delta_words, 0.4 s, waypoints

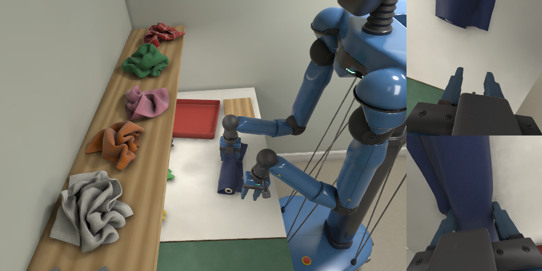R 45 1066 982, -3 100 0, -99 -3 16, 63. L 106 1008 716, -26 97 1, 97 26 -1, 40. Base. Camera 1855, -5 68 73, 100 8 0

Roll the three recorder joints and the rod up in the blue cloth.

R left 1 down 4 tipright 1 open 23 L right 0 B500500500
